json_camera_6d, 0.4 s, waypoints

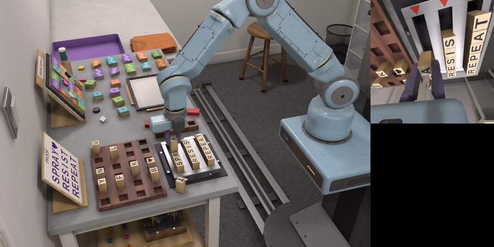R -26 47 1179, 3 81 58, 96 -18 21, 20. Base. Camera 794, -3 -81 -58
{"arm": {"position": [-0.026, 0.047, 1.179], "rotation": [-0.278, -0.554, 0.785, 0.960, -0.182, 0.211], "gripper": 0.020}, "base": [0.000, 0.000, 0.000]}

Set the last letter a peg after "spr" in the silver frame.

{"arm": {"position": [-0.024, 0.076, 1.199], "rotation": [-0.278, -0.547, 0.790, 0.960, -0.181, 0.212], "gripper": 0.000}, "base": [0.000, 0.000, 0.000]}
